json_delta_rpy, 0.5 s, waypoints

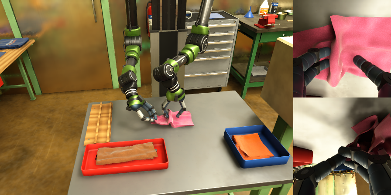R 546 -108 901, 29 67 -68, -92 40 0, 0, tips 0 -3 141, 12 2 143, -12 9 145. L 494 -8 889, 5 -11 -99, 2 99 -11, 38, tips 0 28 146, 12 -27 147, -12 -27 146. Base. Camera 1372 -87 1560, -84 -5 -54, -3 100 -4

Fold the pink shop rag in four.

{"right": {"thumb": {"thumb_x": 0.0, "thumb_y": 12.8, "thumb_z": -7.4}, "index": {"index_x": 0.0, "index_y": -8.6, "index_z": -4.0}, "middle": {"middle_x": 0.0, "middle_y": -15.5, "middle_z": -7.2}}, "left": {"position": {"x": 2.2, "y": 19.5, "z": 31.9}, "rotation": {"roll": 1.9, "pitch": 0.6, "yaw": -8.4}, "grip": 0.35, "thumb": {"thumb_x": 0.0, "thumb_y": 2.7, "thumb_z": 0.0}, "index": {"index_x": 0.0, "index_y": -2.6, "index_z": 0.0}, "middle": {"middle_x": 0.0, "middle_y": -2.7, "middle_z": 0.0}}, "base": {"forward": 0.2, "left": -0.1, "turn_left": 0.0}}
